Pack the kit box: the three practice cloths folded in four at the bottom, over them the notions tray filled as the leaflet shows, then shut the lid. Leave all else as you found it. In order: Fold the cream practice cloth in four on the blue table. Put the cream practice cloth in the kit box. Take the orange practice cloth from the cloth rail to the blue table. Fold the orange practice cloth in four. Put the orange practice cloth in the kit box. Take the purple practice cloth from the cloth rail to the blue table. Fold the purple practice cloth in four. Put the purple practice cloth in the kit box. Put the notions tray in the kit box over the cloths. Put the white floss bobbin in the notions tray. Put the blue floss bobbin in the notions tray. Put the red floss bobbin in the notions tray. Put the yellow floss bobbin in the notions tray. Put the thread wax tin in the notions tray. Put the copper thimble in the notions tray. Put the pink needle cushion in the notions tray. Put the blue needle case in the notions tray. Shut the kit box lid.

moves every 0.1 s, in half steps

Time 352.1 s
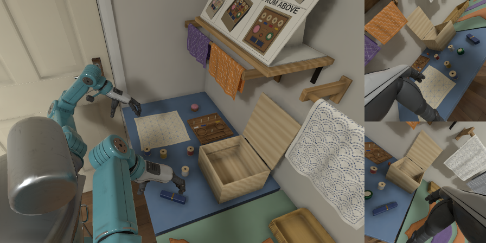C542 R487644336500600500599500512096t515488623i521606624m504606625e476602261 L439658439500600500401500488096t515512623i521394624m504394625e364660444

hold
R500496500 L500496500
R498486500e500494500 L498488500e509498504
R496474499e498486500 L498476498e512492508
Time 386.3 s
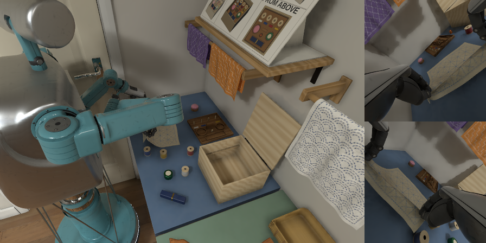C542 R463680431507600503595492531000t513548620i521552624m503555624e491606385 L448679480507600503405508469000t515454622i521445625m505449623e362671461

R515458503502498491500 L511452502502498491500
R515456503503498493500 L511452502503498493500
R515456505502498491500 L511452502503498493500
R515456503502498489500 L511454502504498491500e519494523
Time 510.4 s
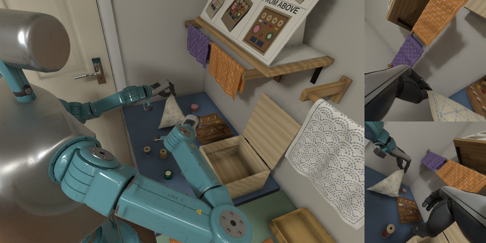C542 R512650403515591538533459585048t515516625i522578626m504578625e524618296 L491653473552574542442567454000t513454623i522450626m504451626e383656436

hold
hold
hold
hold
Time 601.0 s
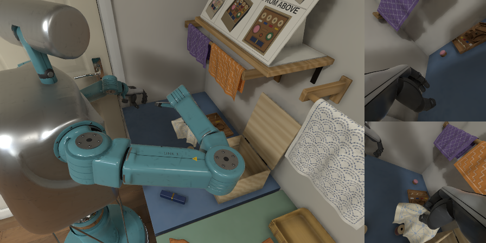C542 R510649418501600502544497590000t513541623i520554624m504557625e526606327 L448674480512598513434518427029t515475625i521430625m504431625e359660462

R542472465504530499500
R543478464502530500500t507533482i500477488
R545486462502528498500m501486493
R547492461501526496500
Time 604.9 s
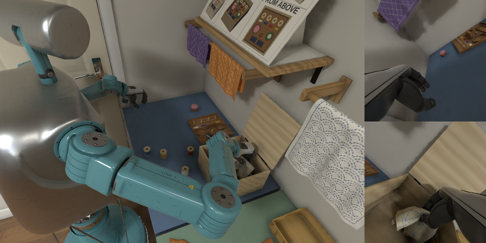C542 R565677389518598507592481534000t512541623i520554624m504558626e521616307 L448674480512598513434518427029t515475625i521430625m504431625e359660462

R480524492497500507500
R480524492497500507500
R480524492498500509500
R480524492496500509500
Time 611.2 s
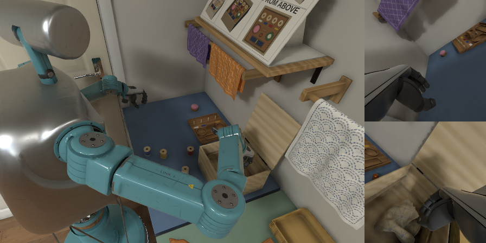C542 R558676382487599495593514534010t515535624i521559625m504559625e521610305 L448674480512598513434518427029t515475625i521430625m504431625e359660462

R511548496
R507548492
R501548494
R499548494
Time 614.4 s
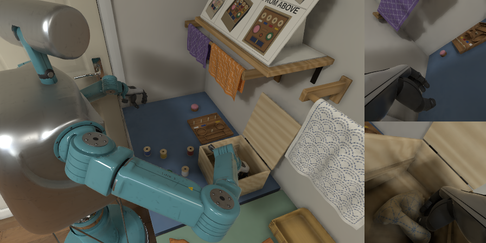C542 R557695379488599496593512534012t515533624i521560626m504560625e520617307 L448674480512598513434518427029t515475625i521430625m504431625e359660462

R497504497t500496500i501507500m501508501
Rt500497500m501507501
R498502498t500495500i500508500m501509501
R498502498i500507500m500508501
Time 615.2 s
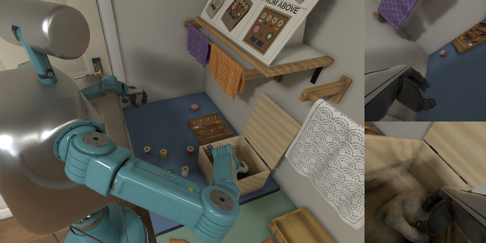C542 R556694379488599496593512534035t515524624i521574625m504574625e520617306 L448674480512598513434518427029t515475625i521430625m504431625e359660462

R497504497t500495500i500506500m500508500
hold
R500502498t500495501i500507501m500508501
R498502498
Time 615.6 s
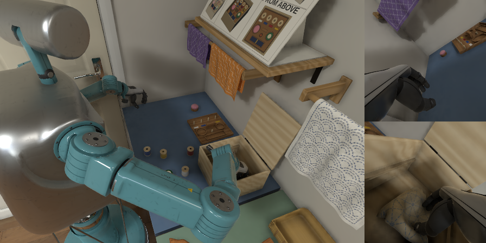C542 R556694379489599496593512535046t515518625i521579625m504579625e520617305 L448674480512598513434518427029t515475625i521430625m504431625e359660462

Rt501495500i499506500m500508501
R498504498
Rt500496500i500506500m500507501
R499504496t500497500i500504500
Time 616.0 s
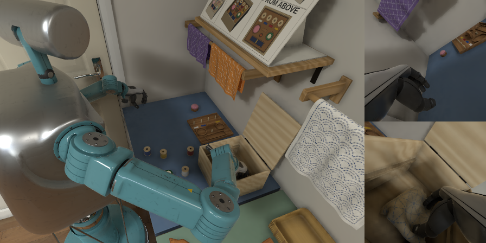C542 R555694378489599496593512534055t515514625i521584625m504584625e520617305 L448674480512598513434518427029t515475625i521430625m504431625e359660462

R497504497t500495500i500505500m500507500
hold
R498504498t500495500i500505500m500507500
hold
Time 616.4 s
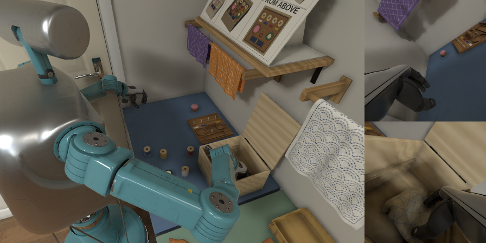C542 R555694378489599497593512534065t515509625i521589625m504589625e520617304 L448674480512598513434518427029t515475625i521430625m504431625e359660462

R498502498t500496500i501505500m500507501
Rt500497500
R498500498t500497500i501503500m500505500
R500494498
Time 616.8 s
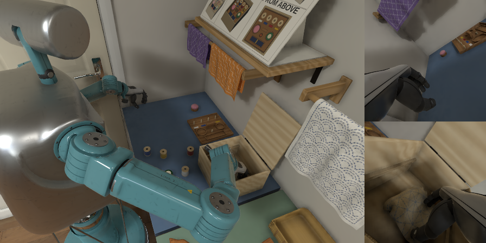C542 R554694378489599496593512534072t515506625i522593625m504593625e520617304 L448674480512598513434518427029t515475625i521430625m504431625e359660462

R500488500t500497500m500503500
R500482502i500499500
R500478500t500498500m500499500
R500476500m500497500
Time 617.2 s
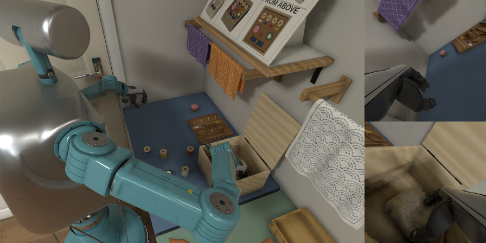C542 R554690378488599496593512534075t515503625i522592625m504595625e520616303 L448674480512598513434518427029t515475625i521430625m504431625e359660462

R500482500t500499500i499499500m500496500
hold
R500498500
hold
hold
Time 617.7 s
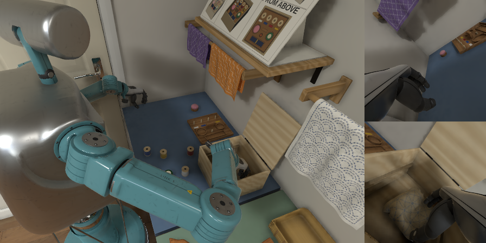C542 R554688378488599496593512534074t515503625i521592625m504592625e520615303 L448674480512598513434518427029t515475625i521430625m504431625e359660462

R502482502500500498500t500502500i500498500m500499500
R502464502t500511500i500492500m500496500
R500446502501498496500t500504500i500495500m500495500
R501434504503498493500t500503500i500495500m500495500
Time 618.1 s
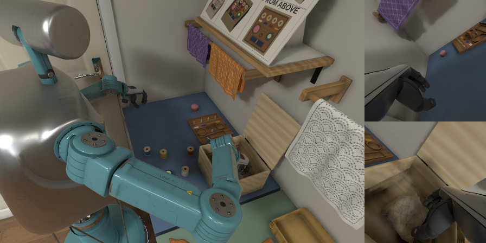C542 R554679378491600497593510535063t515509625i521586625m504587625e520613301 L448674480512598513434518427029t515475625i521430625m504431625e359660462

R499426506502498491500t500503500i500495500m500495500
R496428511504498489500t500503500m500495500
R490430519507494486500t500503500i500495500m500495500e500476492
R483434526508490482500t500503500i500495500m500495500
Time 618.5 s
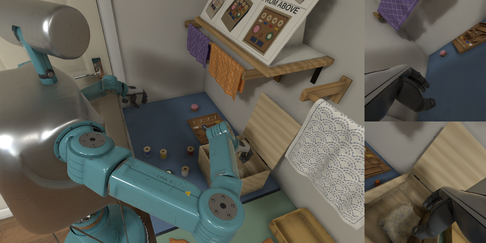C542 R553664381500600501592499538054t515512625i521580625m504581625e519608299 L448674480512598513434518427029t515475625i521430625m504431625e359660462

R477440534508488482500t500504500m500495500
R472446541508490482500i500496500m500495500
R469452546508490482500t500504500
R467456548507492484500t500504500m500497500
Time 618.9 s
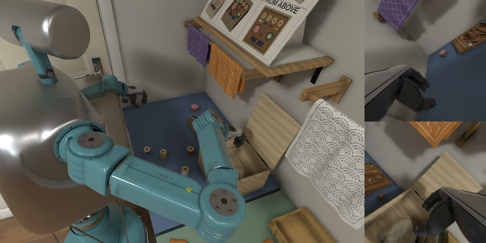C542 R548653390514599507588485545044t515516625i521575625m504576625e520606301 L448674480512598513434518427029t515475625i521430625m504431625e359660462

R471468539506494489500t500505499i500496499
R480480529504494491500t501515497i500489498m500494499
R491490514t500502500i500499500m500499500
Rt500497501i500504501m500501500
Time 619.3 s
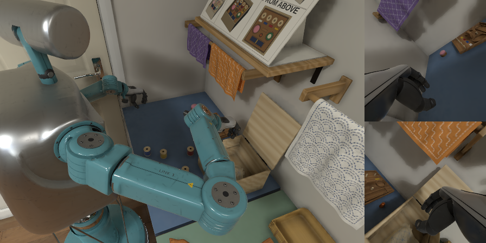C542 R545649395519598510586479547032t515524624i521570625m504572625e522607305 L448674480512598513434518427029t515475625i521430625m504431625e359660462

hold
hold
hold
R494494501503500495500 L512488497503502495500
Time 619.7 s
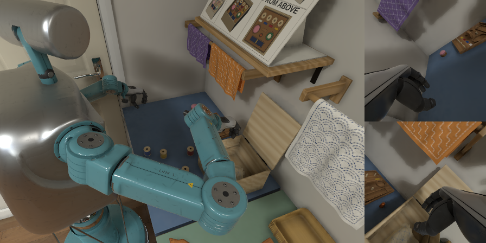C542 R545649395519598510586479547039t515520625i521574625m504574625e522607305 L449674480512598513434518427029t515475625i521430625m504431625e359660462

R487484505506502491500i500499500 L523474493507506492500t500501500m500499500
R483474506507502486500 L536458488510510488500
R479470509509502484500t500501500m500499500 L546448486513512483500
R480466510510502481500e504494509 L550444485514512481500
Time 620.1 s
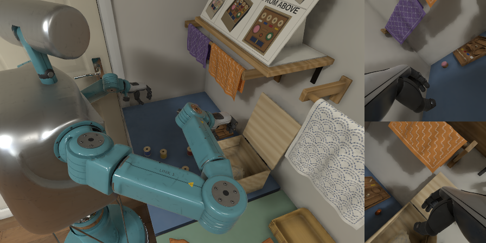C542 R541643397529594516583467544039t515520625i521573625m504574625e522607306 L457665478523595520432530433030t515476625i521430625m504430625e364660462

R480466510510500481500m499500500 L552444485515512483500t500501500i500499500
R482466510510500479500m500499500 L550444485515514483500
R482466512510502479500t500501500m500501500 L550446485514514481500m500499500
R484464514510502481500i500499500m500499500 L550446487514512481500
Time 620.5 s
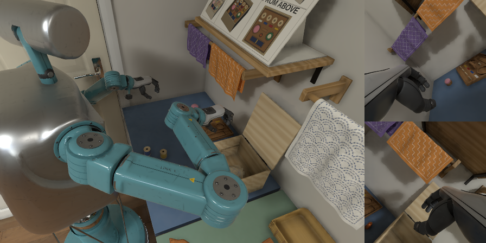C542 R538636400543588522578452540038t515521625i521573625m504574625e523607309 L468653475537589527431546444032t515477625i521430625m504430625e372660463

R486464513508502482500i501500500m500501500 L550444487514512481500
R490464512510502481500t500505499i500497500m500499500 L550444487514514481500
R488464513510502481500t500501500i500499500m500498500 L550444487514514481500t500501500i500499500
R491464514510502479500t500504500i500498500m500499500 L548444488515512483500e535488513
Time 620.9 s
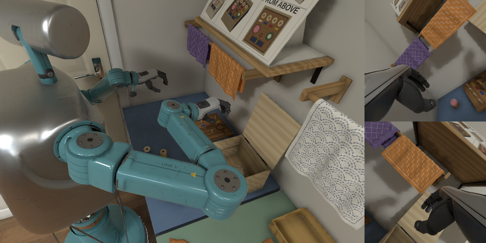C542 R536627403554579527571439535033t515523624i521571625m504572625e524607313 L480640472551580531434560456033t515477625i521429626m504429625e380660464

R493462514510500479500t500499500i501500500m500499500 L549444490515512483500
R495462515510500479500i501500500 L551444489514512481500
R495462515510502481500i500501500e505492525 L551444489512512479500
R497462515508502482500i499500500 L549444490510512479500
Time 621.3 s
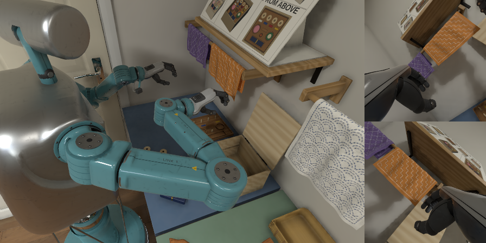C542 R535619406565569532562427530034t515523624i521572625m504572625e525607318 L491628470564569534439572467033t515477625i521429626m504429625e389657466

R499462516508502482500 L549446492510510479500
R502460518508502480500 L549444490508508480500
R502460518508502480500 L549444490508508480500
R504458518510500481500 L549444492508508480500
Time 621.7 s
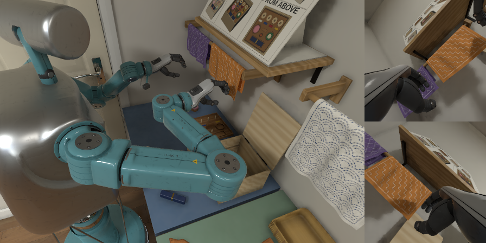C542 R536610410574557535551418525034t515523624i521571625m504572625e526606323 L502616468575557533449582476033t515477625i521429626m504429625e397655466

R506458519510500481500 L550444493508508480500
R508458519510502481500e502486518 L549444492508508480500
R510458520508502480500 L549444492508510480500
R510456520508502480500 L550442493508508480500e538472506
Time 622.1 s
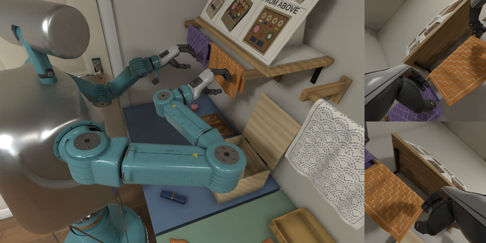C542 R538600414582543538539410519034t515523624i521571625m504572625e526603327 L512603466584544531460590483033t515477625i521429626m504429625e406651464

R512458520508502482500 L550442493508508480500e536464517
R515456521510500481500 L552444493508508480500e539466510
R515456521510500481500 L548446494508508482500e538474496
R514466517507500484500 L538458494507508484500e532482489
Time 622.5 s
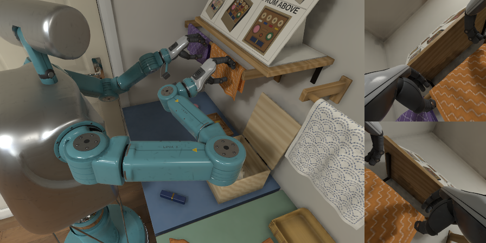C542 R541591418587530539527405512034t515523624i521571625m504572625e526602330 L523591465591530528471595491033t515477625i521429626m504429625e415644466

R509474512504500489500 L526470497506506489500
L514484499
R500496502502500498500
hold
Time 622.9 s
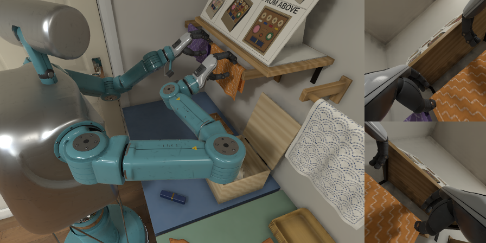C542 R542588420588526540523403511034t515523624i521571625m504572625e526601331 L526588464593526527475596493033t515477625i521429626m504429625e418642465

hold
R506500501 L504500499500498498500
R513500501 L510502500
R519502504500502500500 L518504500500498500500
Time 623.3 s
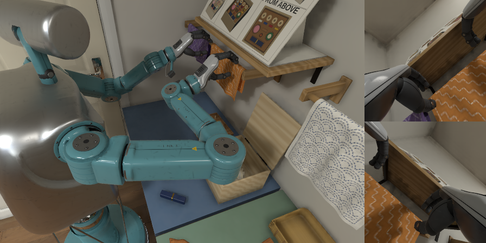C542 R544588420588526539524403511034t515523624i521571625m504572625e526601331 L527588464593526528475597492033t515477625i521429626m504429625e419642463

R522504506 L521504502500498500500
R522504508500502500500 L521504504
R522504506 L521504504
R520506508 L522506506
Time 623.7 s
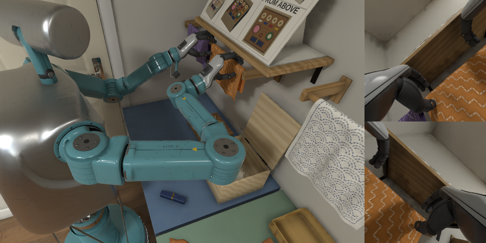C542 R548589421589526538524403510034t515523624i521571625m504572625e526602331 L532589465592526529476597492033t515477625i521429626m504429625e422642461

R520506508 L520506508
R516506507e500496500 L516504509
R511504504 L509502506
L505502503
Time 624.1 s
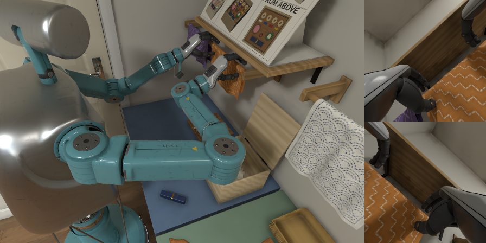C542 R551590422589526538524403510034t515523624i521571625m504572625e526601331 L535590467592526529476597492033t515477625i521429626m504429625e424641459

hold
R500500500
hold
hold
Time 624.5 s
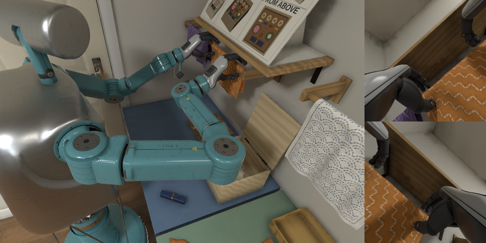C542 R551590422589526538524403510034t515523624i521571625m504572625e526601331 L535590467592526529476597492033t515477625i521429626m504429625e424641459

hold
hold
Lt500498500i500501500m500501500
Lt500497500
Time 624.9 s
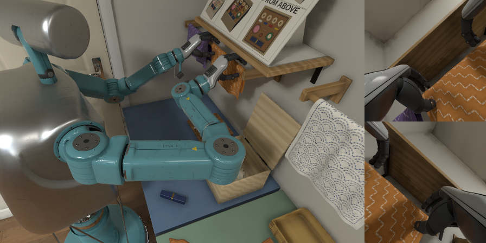C542 R551590422589526538524403510034t515523624i521571625m504572625e526601331 L535590467592526529476597492032t515477625i521429626m504430625e424641459

Rt500504500i500497500m500499500 Lt500493498i500504499m500502499
Rt500502500m500498500 Lt500498500i500503500m500502500
Rt500502500i500498500m500499500 Lt500496500i500502500
Rt500507499i500496499m500497500 Lt501493498i500504499m500502499
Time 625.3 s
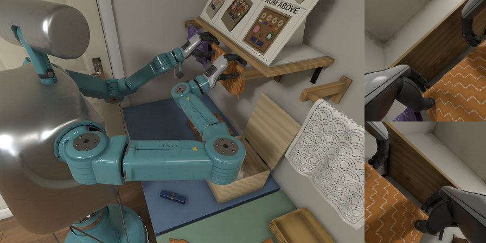C542 R551590422589526538524403510029t515525624i521568625m504570625e526601331 L535590467592526529476597492024t515472624i521432625m504432625e424641459

Rt500501500i500499500m500500501 Lt500501500i500501500m500501500
Rt500503500i500497500m500499500 Lt500502500
Rt500500501i500499501m500498500 Lt500499500i500501500m500501500
Rt500501500i501500500m500498500 Lt500500501i500502500m500502500
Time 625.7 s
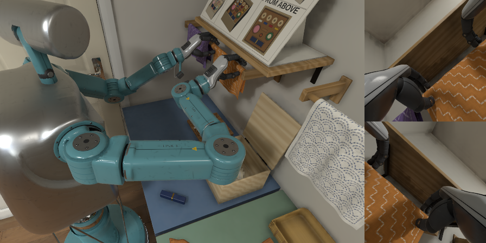C542 R551590422589526538524403510024t515528624i521566626m504568625e526601331 L535590467592526529476597492021t515470624i521434625m504433625e424641459

Rt500506498i500496499m500496499 Lt500499500i500501500m500501500
Rt500501500i500499500m500499500 Lt500495499i500504499m500502500
Rt500504499i500496499m500499499 Lt500499500i500501500m500501500
Rt500499501i500499501m500498501 Lt500496500i500502500
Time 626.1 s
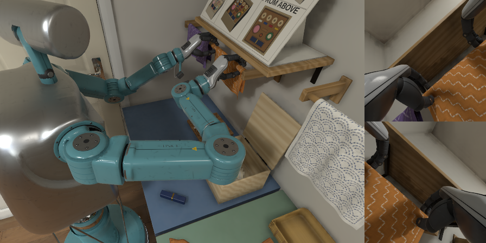C542 R551590422589526538524403511018t516531624i521563625m504566625e526601331 L535590467592526529476597492018t515469624i521436625m504435625e424641459

Rt500502500i500498500m500496500 Lt500501501i500500501m500502500
Rm500496500 Lt499500500m500501500
Rt500503499i500498499m500499499 Lt500494498i500504499m500503499
Rt500508498i500495499m500499499 Lt500499500i500501500m500499500
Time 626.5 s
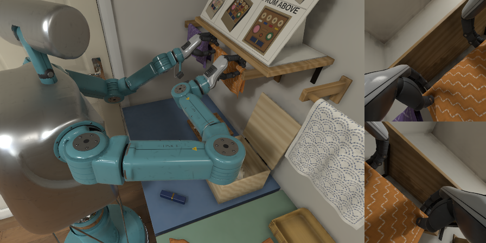C542 R551590422589526538524403511016t515531624i521561625m504562625e526601331 L535590467592526529476597492015t515468624i521438625m504437625e424641459

Rt500501500i500501500m500500501 Lt500495499i500503499m500501500
Rt500505499i500498499m500498500 Lt501490497i500506498m500502499
Rt501510497i500494498m500497499 Lt501487496i499508498m500504499
Rt501513496i500493498m500496498
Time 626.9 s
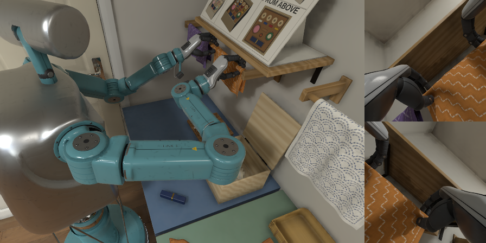C542 R551590422589526538524403511014t515532624i521560624m504561625e526601331 L535590467592526529476597492014t515467624i521438625m504438624e424641459

Rm500497499
hold
hold
R502500502 Lt501492498i500505498m500501500
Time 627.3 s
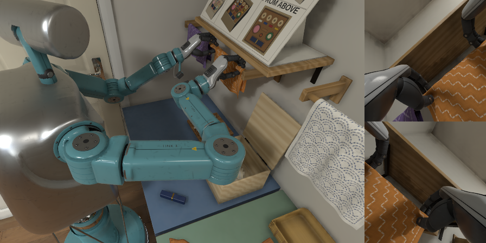C542 R551590422589526538524403510013t515532624i521560624m504561625e526601331 L535590466592526529476597492013t515467624i520439625m504438624e423641459

Ri499494498m500497499 Lt500495499i500503499m500500501
hold
Lt501493499i500504499m500501500
Lt501492498i500505499
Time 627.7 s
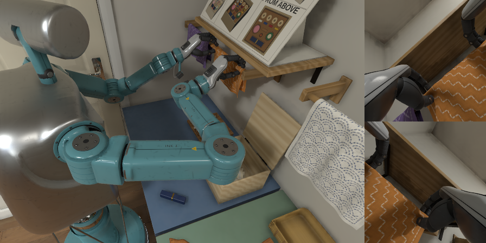C542 R551590422589526538524403510013t515532624i521560624m504561625e526601331 L534590466592526529476597492013t515467624i521439625m504438625e423641459

Lt501491498m500502499
Lt501489497i500506498m500503499
Lt501488497i500507498
Lt501490497i500506498
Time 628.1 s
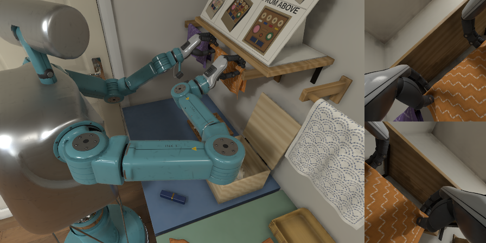C542 R551590422589526538524403510013t515532624i521559624m504561625e526601331 L534590466592526529476597492012t515467624i521440625m504439625e423641459

Lt500493498i500504499m500501499
hold
Lm500501500
Lt501492498
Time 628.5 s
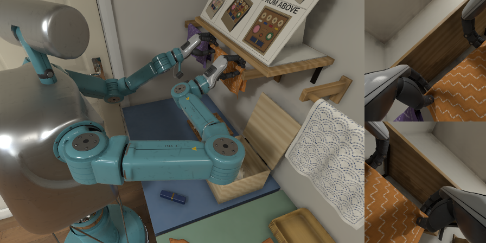C542 R551590422589526538524403510013t515532624i521559624m504561625e526601331 L534590466592525529476597492013t515467624i521440625m504439625e423641459

hold
hold
hold
Lt501491497i500505498
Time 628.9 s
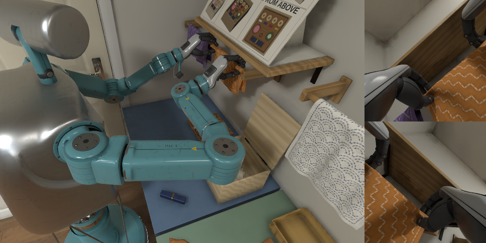C542 R551590422589526538524403510013t515532624i521559624m504561625e526601331 L534590466592525529476597492013t515467624i521440625m504439625e423641459

Lt501491498
Lt500492498i500504499
Lt500493498
hold
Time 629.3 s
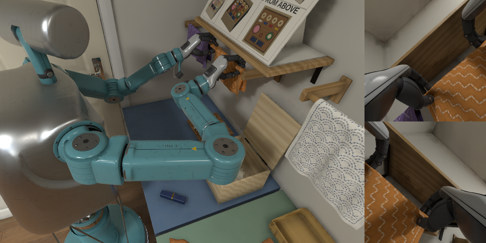C542 R551590422589526538524403510013t515532624i521559624m504561625e526601331 L534590466592525529476597492012t515467624i521440625m504439625e423641459

hold
Lt501492498
Lt501491498i499505499
Lt501490497m500502499
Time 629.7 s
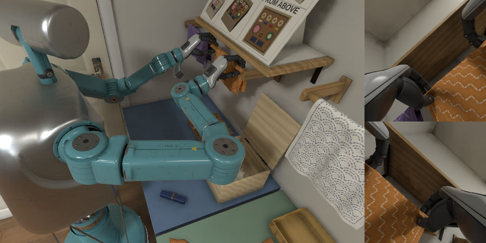C542 R551590422589526538524403510013t515532624i521559624m504561625e526601331 L534590466592525529476597492012t515467624i521440625m504439625e423641459

Lt500492498i500504499m500501499
Rt501507499i500498500m500499500
Rt500505499
Rt500506499
